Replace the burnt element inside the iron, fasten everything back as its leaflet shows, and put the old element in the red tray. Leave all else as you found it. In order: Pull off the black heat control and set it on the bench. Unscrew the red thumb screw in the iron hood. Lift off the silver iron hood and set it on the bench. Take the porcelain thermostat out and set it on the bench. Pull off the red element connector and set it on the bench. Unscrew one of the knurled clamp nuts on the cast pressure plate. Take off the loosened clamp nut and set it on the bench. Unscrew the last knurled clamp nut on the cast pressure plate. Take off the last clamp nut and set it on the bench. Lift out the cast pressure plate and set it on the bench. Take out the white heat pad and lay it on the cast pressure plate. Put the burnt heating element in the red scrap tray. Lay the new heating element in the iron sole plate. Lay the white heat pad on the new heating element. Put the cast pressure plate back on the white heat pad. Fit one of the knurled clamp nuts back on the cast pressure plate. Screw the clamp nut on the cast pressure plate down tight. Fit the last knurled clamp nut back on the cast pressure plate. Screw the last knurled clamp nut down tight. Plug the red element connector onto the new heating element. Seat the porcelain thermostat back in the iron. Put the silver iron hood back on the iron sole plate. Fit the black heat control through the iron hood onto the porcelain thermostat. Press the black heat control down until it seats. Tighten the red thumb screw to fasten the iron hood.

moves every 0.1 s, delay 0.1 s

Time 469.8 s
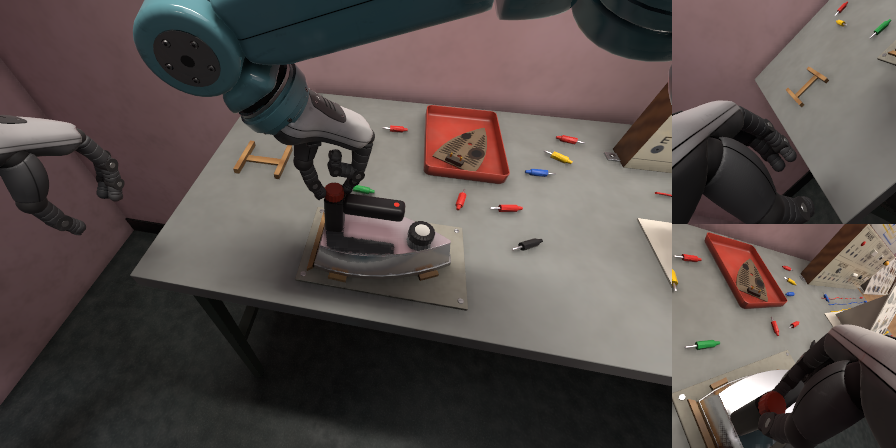C550 R502568326499600500596501529011t515528624i515564625m507545562e546503303 L433566314500600500479500402038t515480624i523427625m506427626e373536245

Rt500501500i500498500
R500499500500499500500t500499500i500501500e503503502
R500497500500497500500t500498500i500501500e503504503
R500497500500488500500t500498500i500501500e505492497
R500498500500468500500t500497500i500502500e512476490
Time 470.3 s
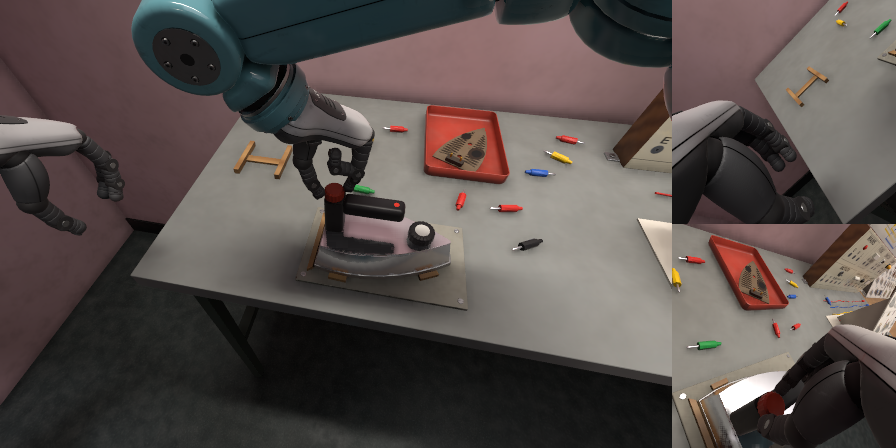C550 R502568326499600501593501537015t515526624i515566626m507545562e547503303 L433566314500600500479500402038t515480624i523427625m506427626e373536245

R500499500500452500500i500503499
R501499500500445500500t500499500
R500500500500444500500i500503500m500499505
R500500500500444500500m500499506
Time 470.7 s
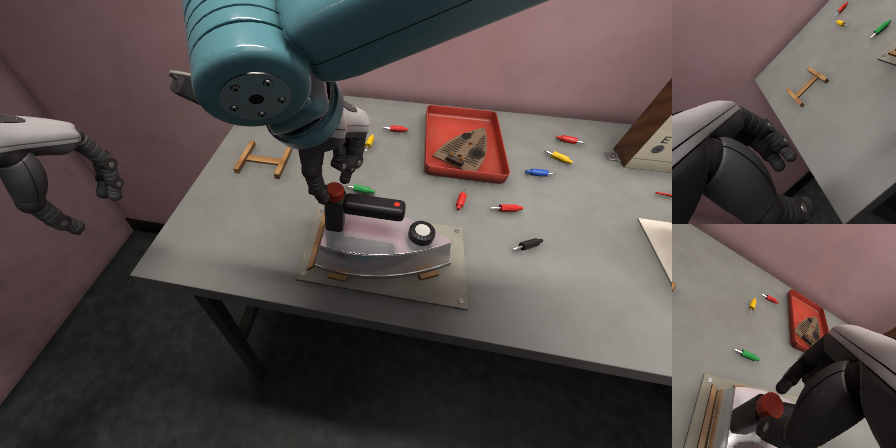C550 R502567326499600500543500590018t514524624i515569625m507545563e561497302 L433565314500600500479500402038t515480624i523427625m506427626e373536245

R500500500499444500500i500501500m500500506
R500500500499444500500m500500504e555512499
R500500500500445501500
R500500500500447501500m500500502
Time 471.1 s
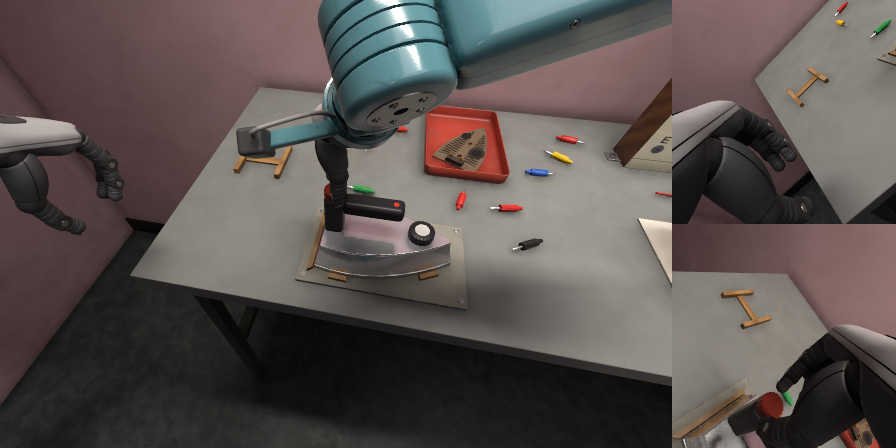C550 R502568326500600499463501593018t514524624i515570625m507544569e583502303 L433566314500600500479500402038t515480624i523427625m506427626e373536245

R501500501499449500500m500500502
R501500502499452500500m500500502e525521498
R500500501499455501500m500500502
R499500501500456501500m500500502e509531507
